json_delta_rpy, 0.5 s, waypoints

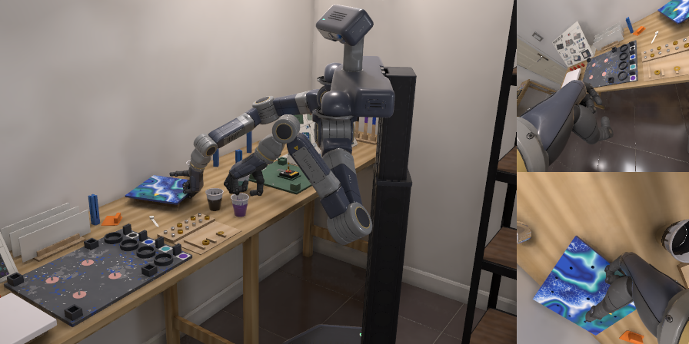R 656 -185 50, 85 -23 -47, -48 2 -88, 52, tips 15 -13 123, 21 41 63, 3 68 127, -10 37 59, -22 38 55. L 322 381 273, 0 0 -100, -100 0 0, 15, tips 17 -26 107, 17 -68 108, 6 -44 74, -10 -40 66, -21 -39 60. Base. Camera 102 1865 934, 11 -92 -36, -99 -12 0

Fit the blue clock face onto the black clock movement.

{"right": {"position": {"x": 0.8, "y": 0.1, "z": 8.8}, "rotation": {"roll": 0.0, "pitch": -0.2, "yaw": 0.0}, "grip": 0.39, "thumb": {"thumb_x": 0.0, "thumb_y": -0.1, "thumb_z": 0.2}, "index": {"index_x": 0.0, "index_y": 0.4, "index_z": 0.6}, "middle": {"middle_x": 0.5, "middle_y": -9.7, "middle_z": -3.3}, "ring": {"ring_x": -0.1, "ring_y": 0.0, "ring_z": 0.4}, "little": {"little_x": 0.3, "little_y": 0.1, "little_z": 0.0}}, "left": {"position": {"x": -0.2, "y": -0.1, "z": 0.1}, "thumb": {"thumb_x": -0.1, "thumb_y": 0.3, "thumb_z": 0.0}, "middle": {"middle_x": 0.0, "middle_y": -0.2, "middle_z": -0.5}, "ring": {"ring_x": 0.0, "ring_y": 0.1, "ring_z": 0.0}, "little": {"little_x": 0.3, "little_y": 0.0, "little_z": 0.0}}}
